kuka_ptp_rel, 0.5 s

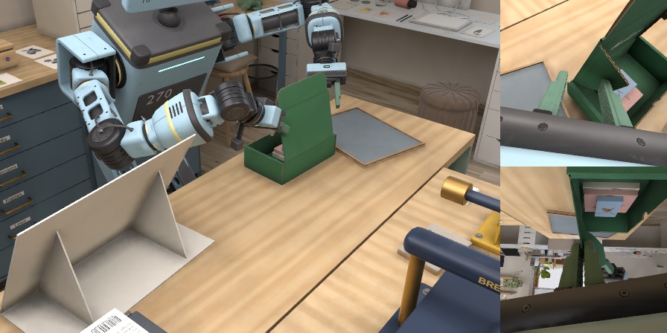R joints 105 26 -57 81 -76 72 -53, 592 -14 153, 4 79 -61, -97 -12 -23, 5. L joints 143 64 -111 117 90 -33 8, 564 204 144, 58 -57 -58, -72 -69 -6, 41. Torso joints 386. Base. Camera 1446 -962 808, -61 60 -52, 70 72 0

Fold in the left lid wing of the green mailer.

R: PTP_REL {A1 -0.07, A2 0.04, A3 0.01, A4 0.06, A5 -0.01, A6 -0.02, A7 0.00}
R: GRIP(1.4)
L: PTP_REL {A1 -15.64, A2 -6.57, A3 18.23, A4 -17.02, A5 30.22, A6 -14.74, A7 -45.23}
L: GRIP(41.6)
